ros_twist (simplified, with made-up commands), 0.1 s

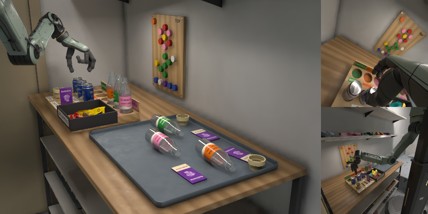R 142 665 180, 1 1 -100, 94 35 1, 64, tips 20 14 149, 31 97 150, 8 98 150, -13 48 80. Base. Camera 684 -979 523, -9 95 -31, 100 9 0

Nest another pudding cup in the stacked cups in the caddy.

twist: {linear: {x: 0.149, y: -0.158, z: 0.071}, angular: {x: 0.02, y: 0.05, z: 0.10}}
gripper: {position: 0.064}
thumb: {thumb_x: 0.000, thumb_y: 0.000, thumb_z: 0.000}
index: {index_x: 0.000, index_y: 0.000, index_z: 0.000}
middle: {middle_x: 0.000, middle_y: 0.000, middle_z: 0.000}
ring: {ring_x: 0.000, ring_y: 0.000, ring_z: 0.000}
cmd_vel: {linear: {x: 0.000, y: 0.000}, angular: {z: 0.00}}
